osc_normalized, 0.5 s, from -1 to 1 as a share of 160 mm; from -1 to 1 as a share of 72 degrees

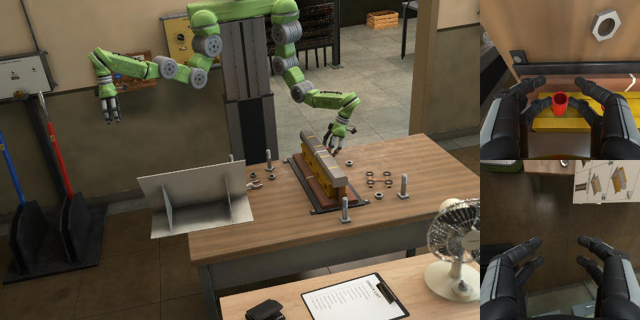R 405 -659 397, 21 0 -98, 98 1 21, 54, tips 18 -35 147, 18 35 147, -18 35 147, -18 -35 147. L 433 277 65, -2 -41 -91, 100 -5 0, 44, tips 19 30 146, 18 -30 146, -18 -18 144, -18 19 145. Base. Camera 2231 -338 1099, -87 9 -48, 17 98 -12

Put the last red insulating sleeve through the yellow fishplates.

[0.002, 0.000, 0.000, 0.000, 0.000, 0.000, 0.14, 0.000, 0.000, 0.000, 0.000, 0.000, 0.000, 0.000, 0.000, 0.000, 0.000, 0.000, 0.000, -0.001, -0.015, -0.029, -0.055, 0.004, 0.000, 0.31, 0.000, 0.000, 0.000, 0.000, 0.000, 0.000, 0.000, 0.000, 0.000, 0.000, 0.000, 0.000, 0.000, 0.000, 0.000]
